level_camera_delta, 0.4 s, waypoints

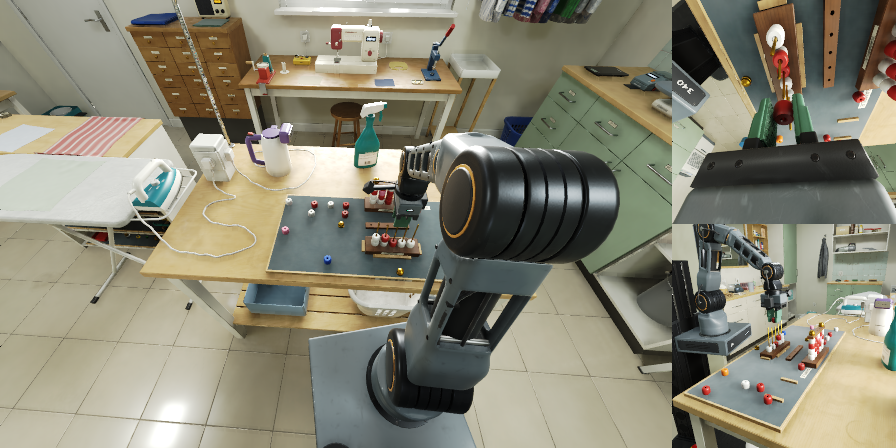R 181 512 439, 0 100 0, 7 0 100, 23. Base. Camera 672, 0 77 63, 100 0 0

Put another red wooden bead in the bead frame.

R500515500500500500477 B500500500
